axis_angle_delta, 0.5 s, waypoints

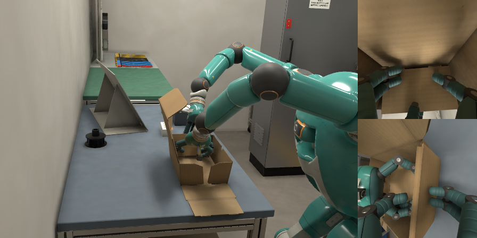R 522 -118 66, 16 61 -78, 22 -79 -57, 37, tips 0 -26 129, 12 29 129, -12 29 129. L 523 -98 35, 7 -68 -73, 100 0 10, 58, tips 0 38 136, 12 -37 138, -12 -38 137. Base. Camera 696 1137 566, -9 -95 -31, -100 8 5

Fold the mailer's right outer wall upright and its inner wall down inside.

right position: -0.3 1.8 -0.6; rotation: 0.90 0.07 0.44 1.4; gripper: 2.3; thumb: 0.0 0.0 0.0; index: 0.0 -1.5 -0.1; middle: 0.0 -1.7 -0.1
left position: 0.1 -2.0 1.4; rotation: -0.81 -0.42 -0.40 0.7; gripper: 6.0; thumb: 0.0 0.3 0.2; index: 0.0 0.0 0.0; middle: 0.0 0.1 0.3
base: 0.0 0.0 0.0
